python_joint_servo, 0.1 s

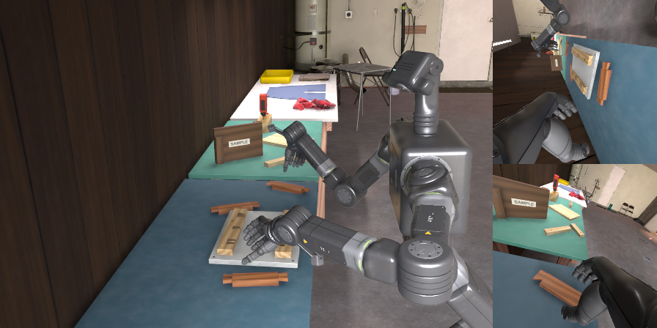R joints 31 25 24 97 -26 -107 68, 424 -595 125, 26 -10 -96, -30 -95 2, 57, tips 15 11 124, 21 83 125, 4 83 125, -12 83 122, -28 85 109. L joints 70 80 -71 121 103 -33 -83, 461 246 194, 74 -8 -67, 11 99 0, 62, tips 15 -8 124, 21 -85 125, 4 -86 126, -12 -85 122, -28 -87 109. Torso joints 288. Base. Camera 276 1369 842, 15 -93 -34, -99 -15 -4
right.servo_j([0.541, 0.428, 0.423, 1.693, -0.457, -1.860, 1.182])
right.gripper.move(0.057)
right.move_thumb(0.015, 0.011, 0.124)
right.move_index(0.021, 0.083, 0.125)
right.move_middle(0.004, 0.083, 0.125)
right.move_ring(-0.012, 0.083, 0.122)
right.move_little(-0.028, 0.085, 0.109)
left.servo_j([1.214, 1.402, -1.238, 2.109, 1.797, -0.574, -1.451])
left.gripper.move(0.062)
left.move_thumb(0.015, -0.008, 0.124)
left.move_index(0.021, -0.085, 0.125)
left.move_middle(0.004, -0.086, 0.126)
left.move_ring(-0.012, -0.085, 0.122)
left.move_little(-0.028, -0.087, 0.109)
torso.move(0.288)
base.move(0.000, 0.000, 0.000)

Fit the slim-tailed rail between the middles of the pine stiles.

right.servo_j([0.508, 0.420, 0.487, 1.614, -0.465, -1.755, 1.264])
right.move_middle(0.004, 0.083, 0.126)
right.move_little(-0.028, 0.086, 0.109)
left.servo_j([1.214, 1.402, -1.238, 2.109, 1.798, -0.574, -1.452])
left.move_index(0.021, -0.086, 0.125)
left.move_middle(0.004, -0.086, 0.125)
